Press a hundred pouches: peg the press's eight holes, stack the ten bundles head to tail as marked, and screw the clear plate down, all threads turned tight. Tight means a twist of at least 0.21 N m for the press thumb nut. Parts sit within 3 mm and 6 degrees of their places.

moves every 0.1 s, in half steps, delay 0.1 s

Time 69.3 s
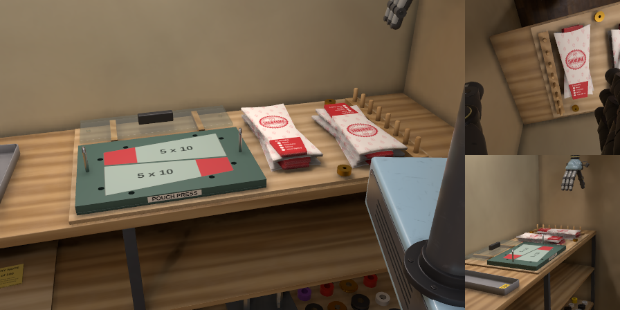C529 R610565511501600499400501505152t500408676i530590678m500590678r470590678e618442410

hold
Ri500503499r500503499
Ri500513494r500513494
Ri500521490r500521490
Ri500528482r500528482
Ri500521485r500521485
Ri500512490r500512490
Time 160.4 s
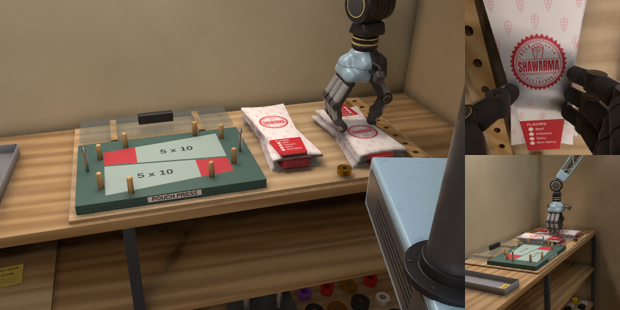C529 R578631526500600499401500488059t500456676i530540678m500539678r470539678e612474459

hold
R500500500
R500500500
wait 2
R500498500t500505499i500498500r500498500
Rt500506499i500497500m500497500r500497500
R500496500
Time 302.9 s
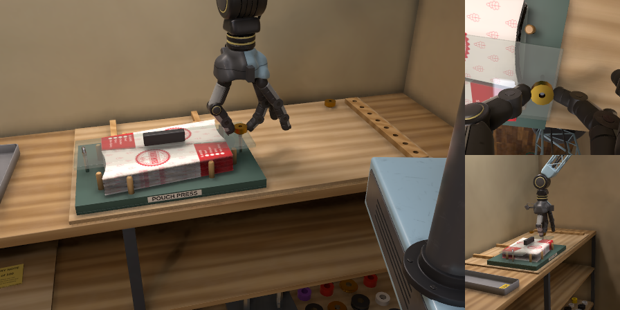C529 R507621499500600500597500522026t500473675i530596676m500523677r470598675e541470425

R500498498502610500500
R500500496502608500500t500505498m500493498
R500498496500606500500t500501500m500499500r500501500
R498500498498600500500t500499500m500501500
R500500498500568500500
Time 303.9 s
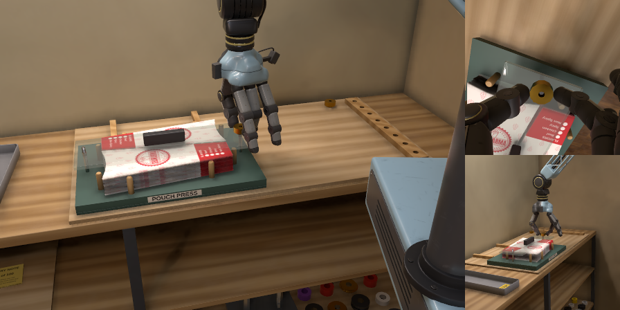C529 R507621499501600500552500414031t500471676i530595676m500525677r470598676e526476414

R502498500t500499500i500514493m500502500r500511493
R500500500500482500500i500517491r500517489
R502500500500444500500i500521487
R504498502500410502500i500517487r500515489
R506496502500396502500i500511491r500512491
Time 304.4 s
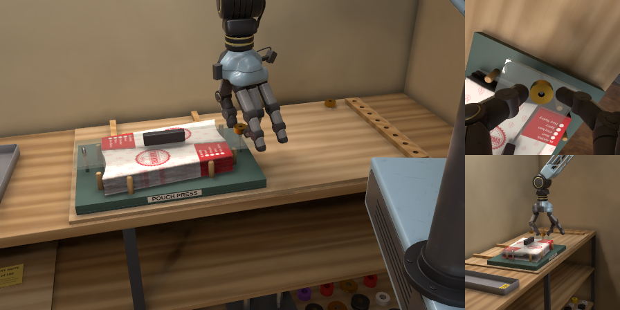C529 R507621499501600500564499424036t500469675i530611668m500528678r470611667e528475416

R502498500498392500500i500508493r500510492
R500498500500392500500i500505496
R500498502500390500500
R502500500500392502500
R500500500500392500500r500502498
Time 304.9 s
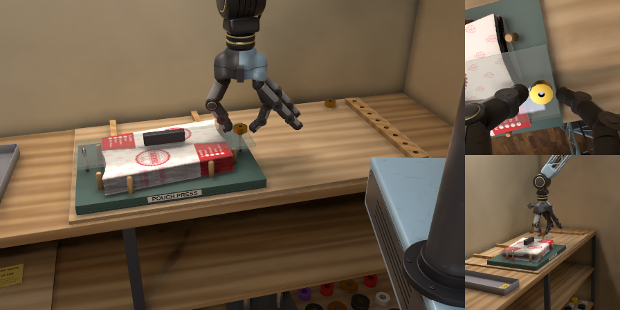C529 R507621499501600500600499506036t500469675i530624657m500528678r470623659e539470424

R500500500500392500500
R500498500500390500500r500503497
R500498502498392500500
R500500502498392500500
R500500500498392500500
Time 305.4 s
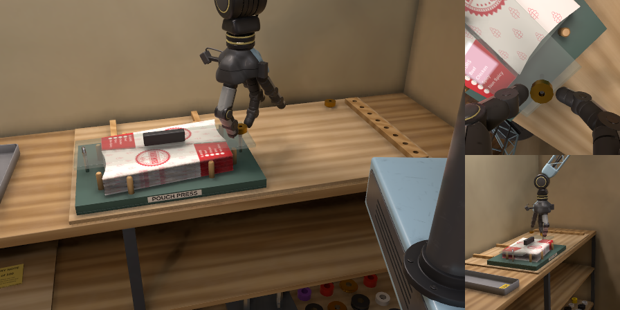C529 R507621499501600500553499585036t500469675i530624657m500528678r470622659e549468432

R500500498500392502500
R500500498500392502500
R500500500500392500500
R500500500500392500500
R500500500500392500500r500502498
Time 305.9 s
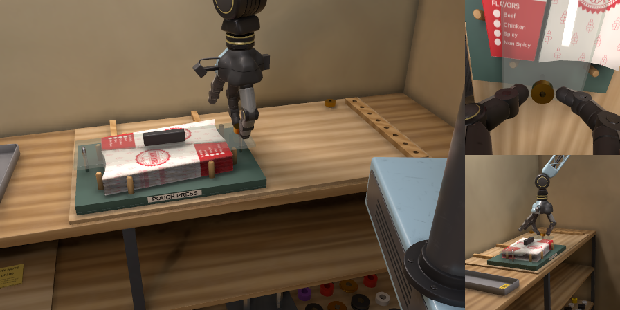C529 R507621499501600500461500592036t500469675i530624657m500528678r470622659e559468439

R502500498498390500500t500504501m500496501
R500500498498390500500
R500500500500418500500m500496500r500503497
R500498500500460500500t500501500
R500498500500516500500t500504499i500498502m500493498r500502498
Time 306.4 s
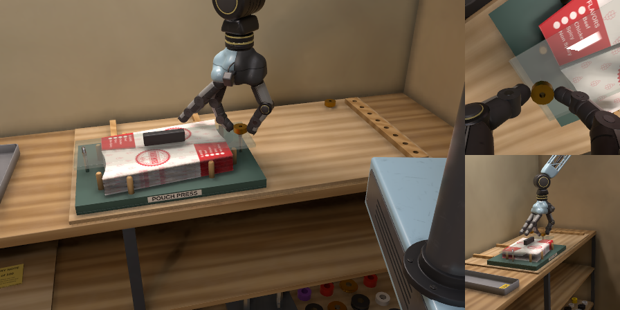C529 R507621499501600500404501527030t500472676i530624657m500526678r470621660e569470447

R500500500500568500500t500507497i500493506m500488496r500498501
R502500500500600500500t500509497m500486496r500494505
R500500500500610500500i500492506r500493506
R502498500500610500500t500508498i500492506m500487496r500494504
R502498500500610500500i500492506m500488496r500495504
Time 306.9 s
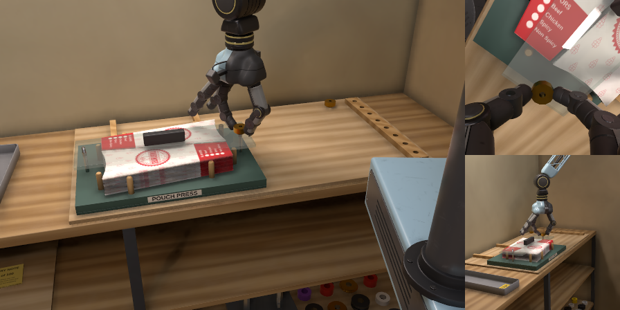C529 R507621499501600500431501572025t500474675i530618663m500523678r470614666e563469443

R502500500500610500500i500492505r500495503
R502500500500610500500i500492505r500494504
R502498500500608500500i500492505r500495503
R502498500500608500500i500492505r500495503
R502500500500608498500i500492504
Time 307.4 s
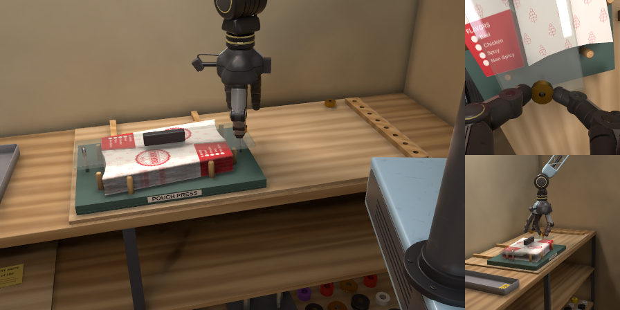C529 R507621499501600499519501598025t500474676i530606671m500522678r470606671e554468435

R502500498500610498500
R502500498500610498500r500497501
R502500498502608500500i500496502
R502500498502608500500
R502498498500608500500r500496502
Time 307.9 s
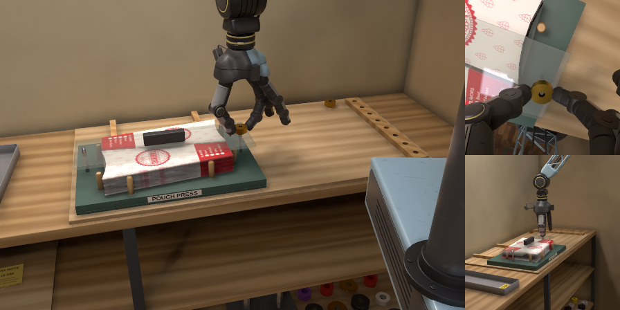C529 R507621499500600499591500541025t500474676i530598675m500522677r470601674e543469427

R502500498500610500500
R502500500500610498500r500495502
R500500498500608498500t500505498m500493498r500498501
R500500500500606498500t500501500m500498500r500502499
R500498498500602500500t500499500m500501500
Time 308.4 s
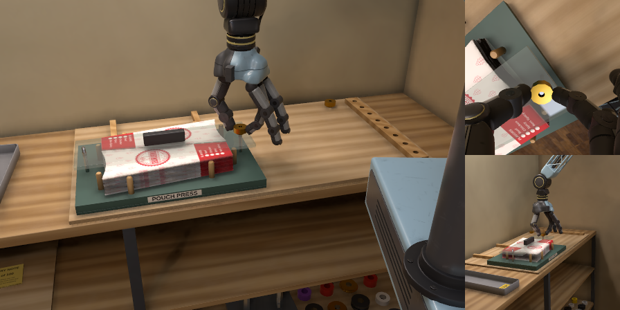C529 R507621499500600500587500450025t500474676i530595677m500522677r470596676e533473419

R500500498500572500500
R502500500500532500500t500499500m500501500
Rm500501500
R502500500500500500500t500497500m500504500
Rt500496500
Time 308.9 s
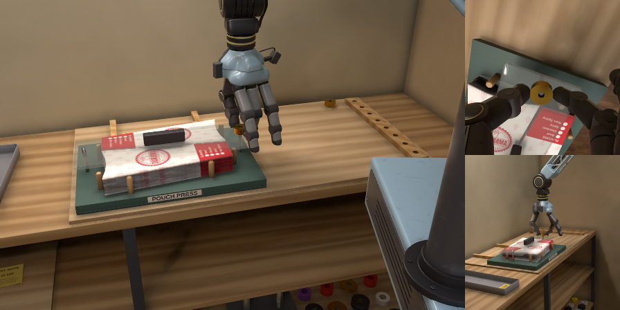C529 R507621499500600500551500414029t500472676i530595677m500524678r470599675e527475415

hold
Rt500499500i500509496m500502500r500508496
R500490500t500499500i500517491m500503500r500516490
R502464502t500498499i500518489m500505500r500516490
R507446509500490500500i500514491r500514490
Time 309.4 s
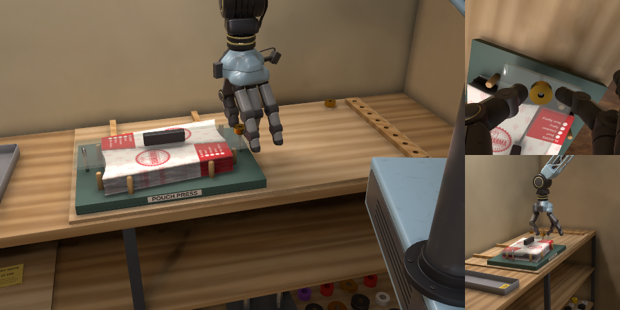C529 R507620499500600500551500414036t500468676i530602673m500528678r470606671e527475414

R518446522500466500500t500498500i500512491r500512491
R529464535500442500500i500511491r500509493
R535480541500426500500i500508493
R535492539500420500500r500502498
R535498539500416500500
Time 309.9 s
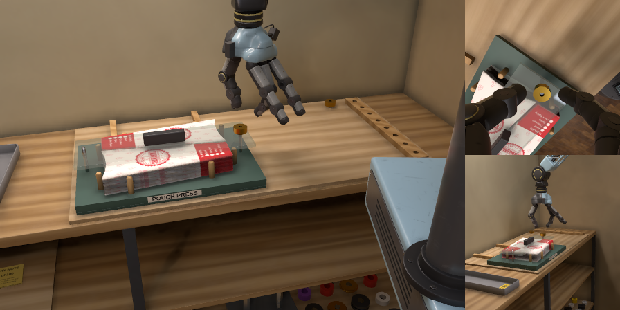C529 R512610505500600500577500436043t500466676i530622660m500532678r470624658e535469417

R535500541502416500500r500502498
R535500541502416500500i500501499r500503497
R533498539502416500500
R535500539500416500500
R535500541500416500500
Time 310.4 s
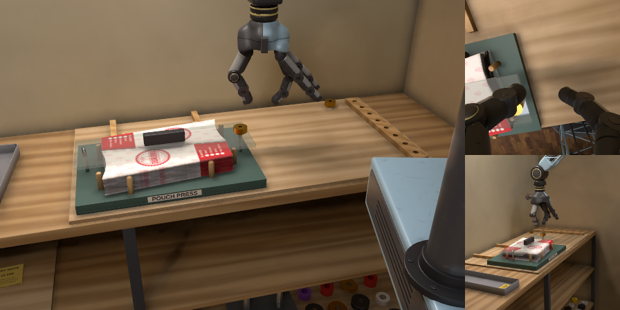C529 R520610515500600501600500505043t500466676i530624657m500532678r470622659e547468429

R537500541500416500500
R535498541502416500500
R535500539500416502500r500504496
R535500539500416502500
R535500541500416500500
